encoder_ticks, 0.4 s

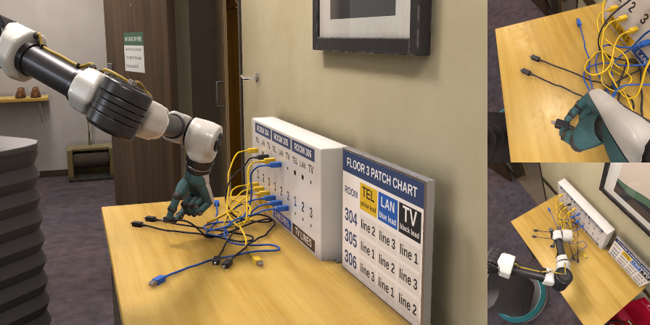R joints -21 70 111 83 -62 23, 303 -377 69, -45 41 -79, 88 7 -47, 2, tips 16 35 124, 16 60 125, 6 45 63, -11 42 56, -22 42 51. Torso joints 444. Base. Camera -933 -1306 496, 84 50 -19, 51 -86 -2
1810,2840,3308,2988,1347,2312,2,16,35,124,16,60,125,6,45,63,-11,42,56,-22,42,51,444,0,0,2048

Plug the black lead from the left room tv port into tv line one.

1803,2847,3324,2908,1333,2488,0,16,44,121,18,48,121,6,44,62,-11,43,56,-21,42,51,444,0,0,2048
